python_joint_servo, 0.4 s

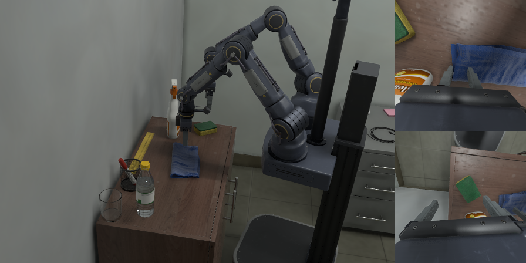R joints -38 44 -23 90 -3 55 -2, 484 -51 141, 0 0 -100, -41 91 0, 110. L joints -21 48 -25 95 -2 41 29, 500 175 52, 0 0 -100, -40 91 0, 35. Torso joints 516. Camera -158 1779 1124, 30 -81 -51, -92 -38 5
right.servo_j([-0.663, 0.771, -0.403, 1.576, -0.059, 0.960, -0.034])
right.gripper.move(0.110)
left.servo_j([-0.371, 0.836, -0.441, 1.660, -0.039, 0.718, 0.507])
left.gripper.move(0.035)
torso.move(0.516)

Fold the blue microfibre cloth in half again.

right.servo_j([-0.666, 0.771, -0.403, 1.577, -0.059, 0.960, -0.032])
left.servo_j([-0.368, 0.838, -0.441, 1.664, -0.039, 0.712, 0.505])
